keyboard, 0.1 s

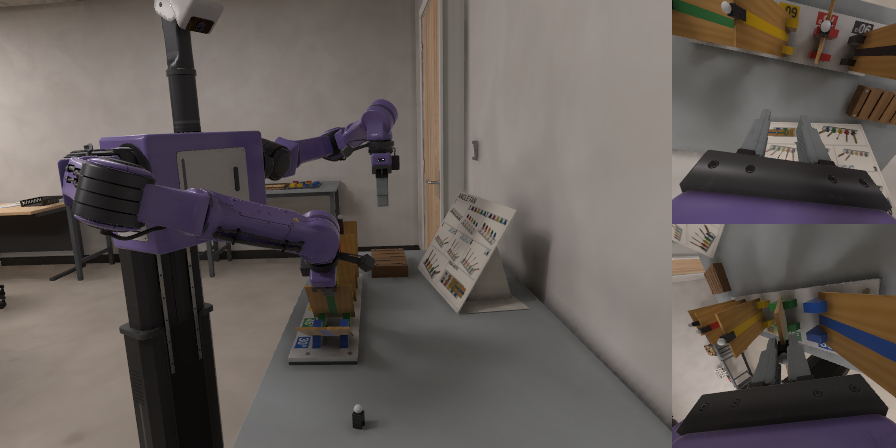R -31 319 956, 5 69 72, -5 73 -69, 15. L 113 174 1194, 0 100 0, 8 0 100, 38. Base. Camera 472, -1 19 98, 100 5 0

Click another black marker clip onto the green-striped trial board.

R> x15
